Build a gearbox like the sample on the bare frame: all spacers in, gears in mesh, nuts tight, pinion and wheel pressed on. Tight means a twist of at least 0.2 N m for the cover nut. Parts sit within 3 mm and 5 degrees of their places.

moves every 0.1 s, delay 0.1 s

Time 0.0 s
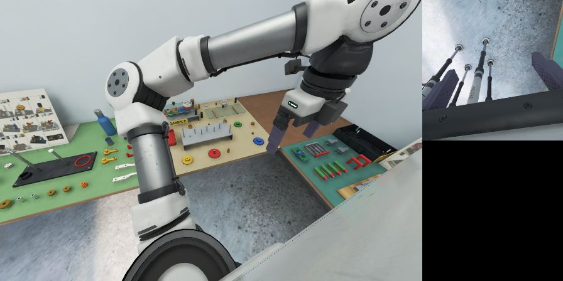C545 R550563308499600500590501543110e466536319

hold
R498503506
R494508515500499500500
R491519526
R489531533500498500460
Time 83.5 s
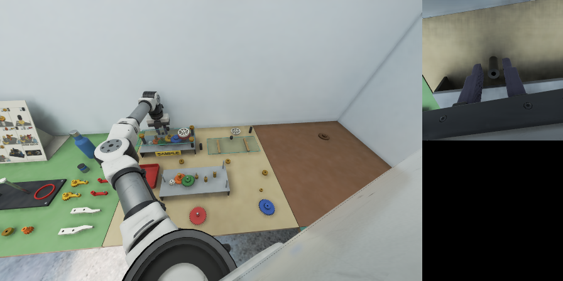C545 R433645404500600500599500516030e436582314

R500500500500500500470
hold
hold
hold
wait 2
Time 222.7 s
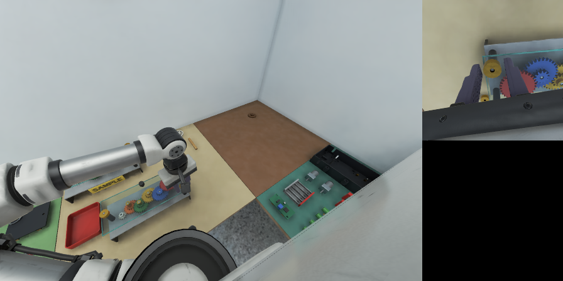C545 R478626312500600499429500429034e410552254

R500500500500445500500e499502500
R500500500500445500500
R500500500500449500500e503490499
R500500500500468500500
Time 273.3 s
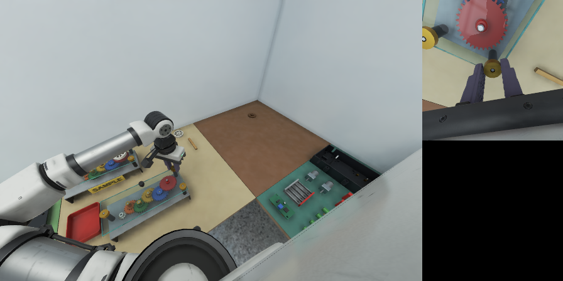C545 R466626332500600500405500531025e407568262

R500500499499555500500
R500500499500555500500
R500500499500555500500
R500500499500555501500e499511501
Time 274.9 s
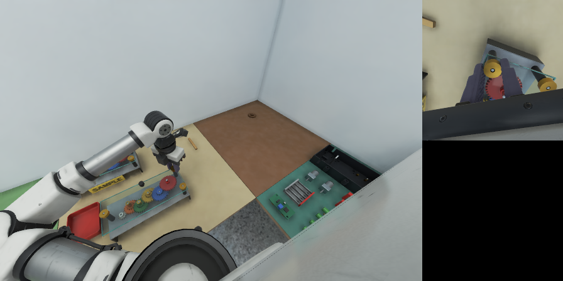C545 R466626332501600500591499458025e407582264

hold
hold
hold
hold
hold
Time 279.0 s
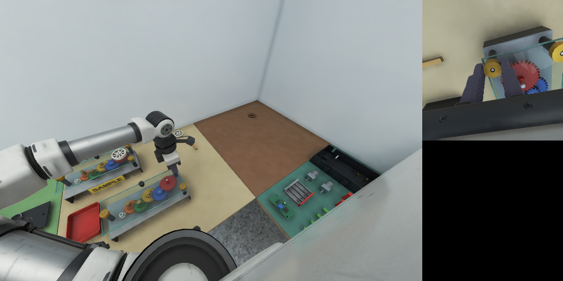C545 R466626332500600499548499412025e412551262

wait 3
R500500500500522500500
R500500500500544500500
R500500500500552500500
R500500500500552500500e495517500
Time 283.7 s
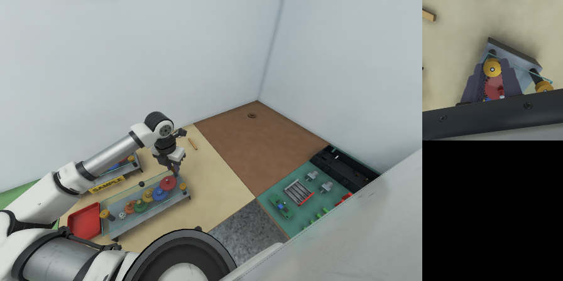C545 R466627331500600499594500466024e407581264

hold
hold
R500500500500499500514
R500500500500500500510
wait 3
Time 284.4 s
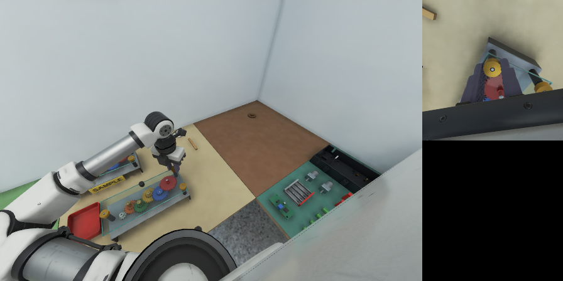C545 R466627331500600499595500468024e407581264

hold
hold
hold
R500488501500498500500
R499477506500496500500e501475503
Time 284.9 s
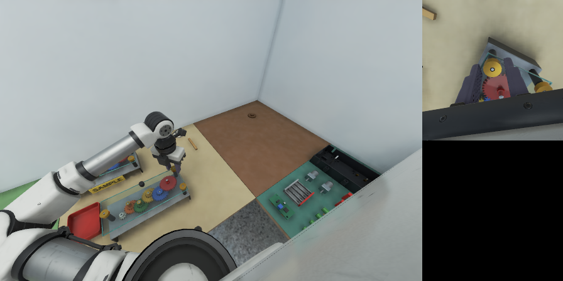C545 R466626331500600499595500468034e407581264

R497482522500492500500e505468514
R494493539500488500540
R492503548500485500500
R492509550500484500500
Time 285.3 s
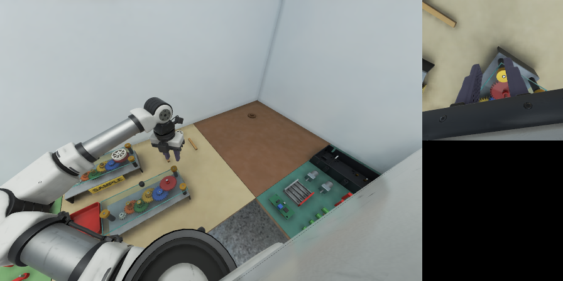C545 R464620343500600499598500481034e409572270

R492511550501484500500
R492512550501485500500
R491512550501485501500
R492512551500484501500
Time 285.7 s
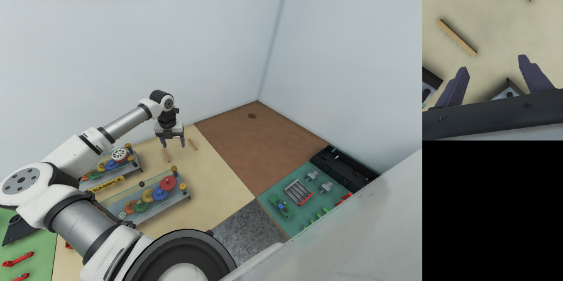C545 R461625365500600499600500505074e414572285

R492512551500484500500
R492512550501484500500
R491512549501484501500
R492512550501485501500
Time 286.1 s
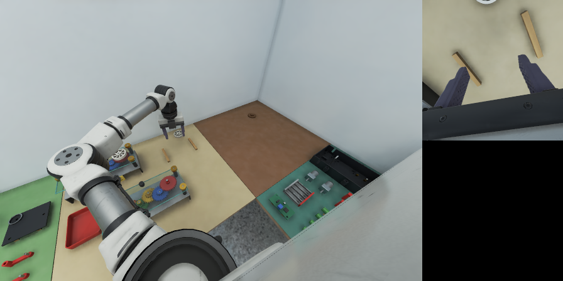C545 R457630386500600498596500528074e424574301

R492513549501485500500
R493515546501485500500
R494520535501487501500
R496525523501489501500
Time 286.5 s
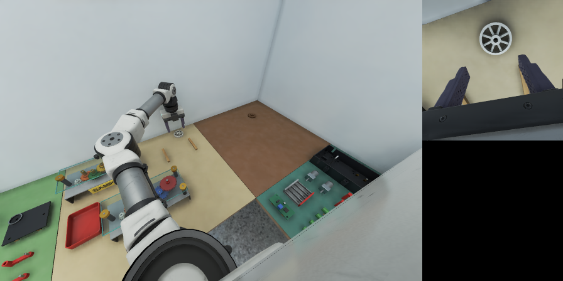C545 R454635407501600499587500548074e439577316

R497524511501492501500
R499518503
R500510500500498500500
R500504500500499500500
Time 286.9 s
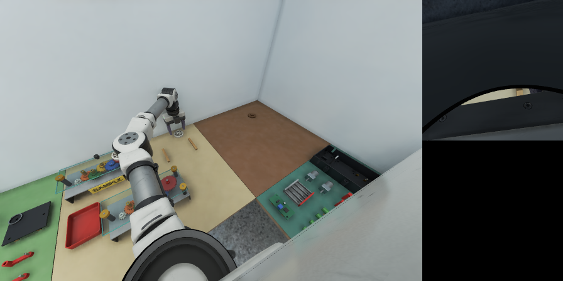C545 R454644411500600499583501556074e445581321

hold
hold
R501504500
R502509501
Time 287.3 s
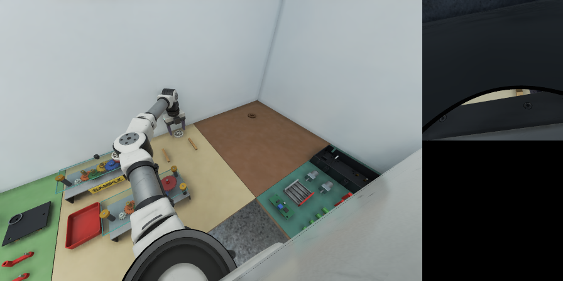C545 R454645411500600499582501557074e445582321

R502513501
R501513500
R500509500
R500505500
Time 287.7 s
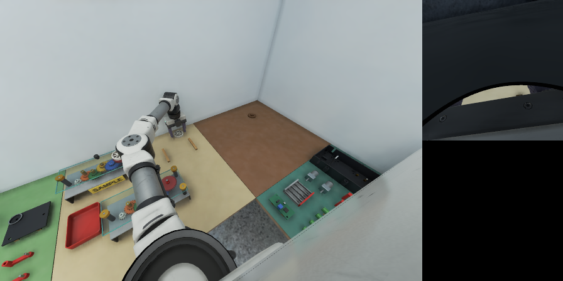C545 R454650411500600499582501557074e446584322

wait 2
R500500500500500500460
R500500500500500500460
R500500500500500500460
hold
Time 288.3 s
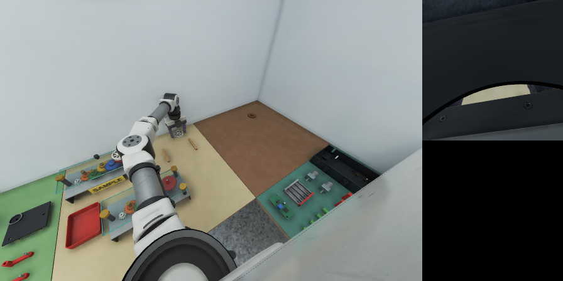C545 R454651411500600499582501557074e446585322

R500500500500500500460
R500500500500500500460
R500500500500500500490
R500500500500500500490
R500500500500500500490
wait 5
R500486499
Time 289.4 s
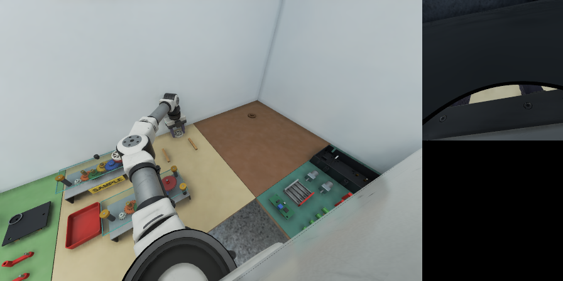C545 R454651411500600499582501557056e446585322

R500472496
R501461488500499500500
R502459477
R503464465500499499500
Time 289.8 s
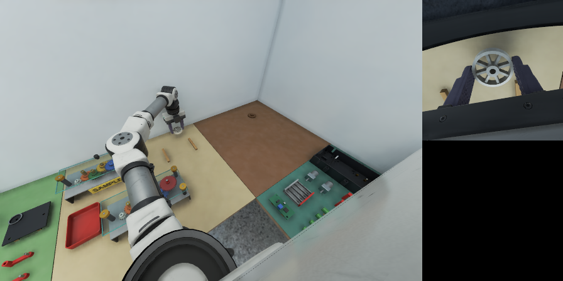C545 R455638407499600500582501558056e443580319

R503472456
R504481450499498499500
R505487448e468497462
R505490447499498500500
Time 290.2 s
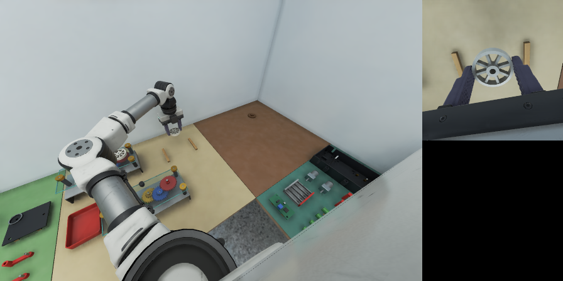C545 R456627388500600500581500559056e428573305

R504492446
R504492445499499499500
R505492446499499499500
R505492446499498499500
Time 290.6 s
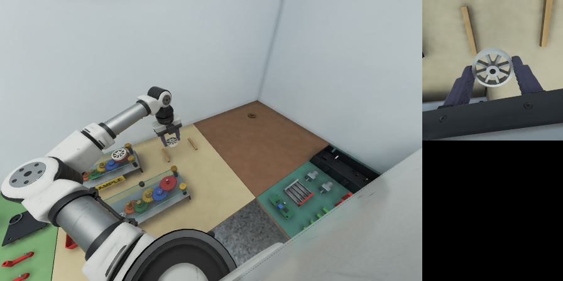C545 R458623365500600500580500561056e416571288

R505492446
R505492446499499500500
R505492446499499500500
R505492447499498499500
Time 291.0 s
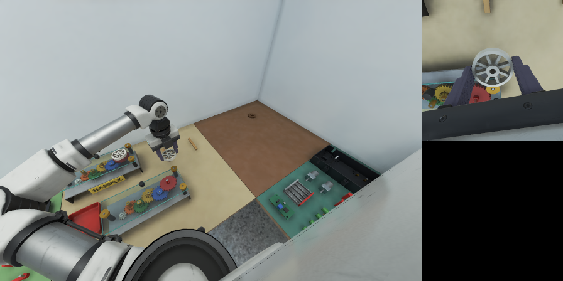C545 R460620342500600500578500562056e409569270

R504493448
R504499455
R503505465499499500500
R502511481
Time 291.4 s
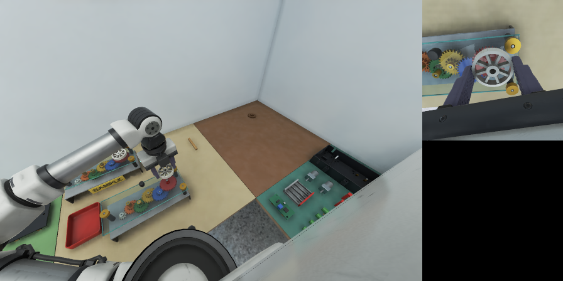C545 R461618323500600500577500563056e406569253

R501514494
R500510499
R500504500
hold
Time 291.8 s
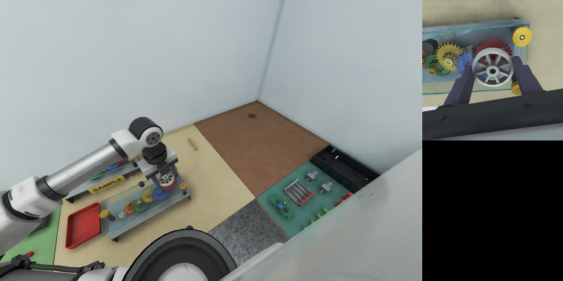C545 R462623318500600499577501564056e406571248

hold
R500501500
R500502500
R499503501
R499504501
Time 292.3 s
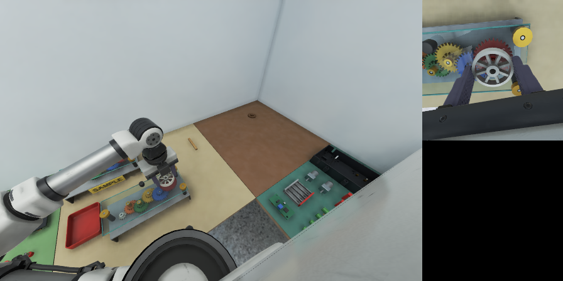C545 R462623318500600499577500564056e406571248

R500505500
R500505500
R500505500
R500504500
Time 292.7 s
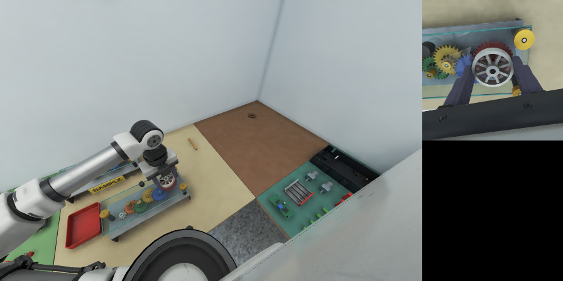C545 R462625319500600499577500564056e405572248

R500503500
hold
hold
hold
R500503499
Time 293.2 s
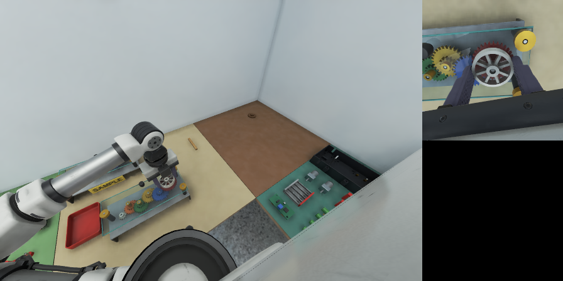C545 R462626319500600499577500564056e405573248

R500505499
R500505500
R500505500
R500506500
hold
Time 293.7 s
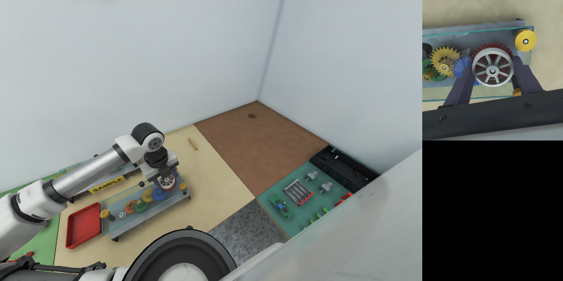C545 R462627319500600499577500564056e405574249

hold
R500501500
R500497500
R500496500
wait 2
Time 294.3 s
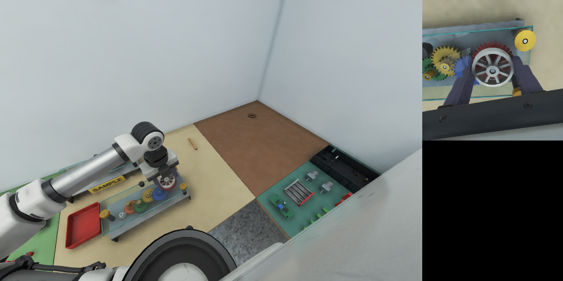C545 R462626318500600499577500564056e405573248

R500500500500500500514
R500501500500500500510
hold
R500501500
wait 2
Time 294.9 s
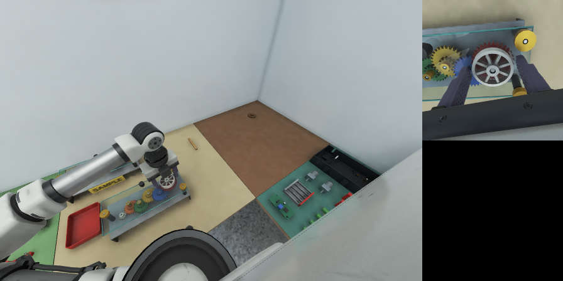C545 R462627318500600499577500564069e405573248

hold
hold
R500487500
R500472500500500500540
R500458499500500500540
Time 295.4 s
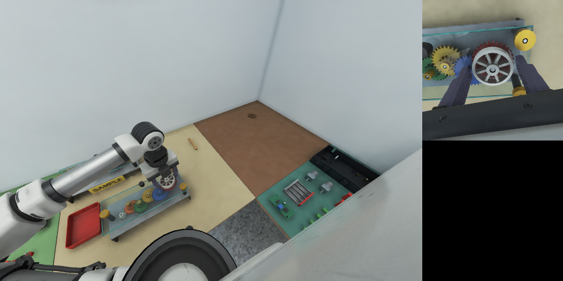C545 R462626318500600499577500564066e406572248

R498451496500500500540
R493453486500500500540e506467478
R488461476500500500540e507471464
R485477470500500500529e508483457
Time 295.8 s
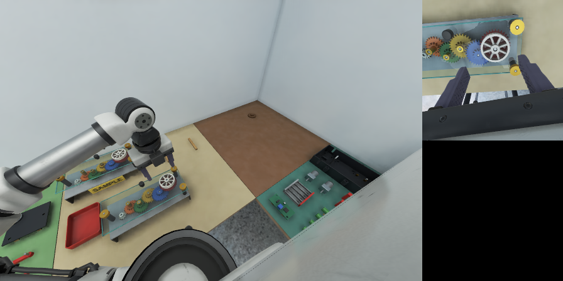C545 R460606316500600499577501564081e407561244

R484492469e509490452
R486499474e509495460
R490500482e506500475
R495501491
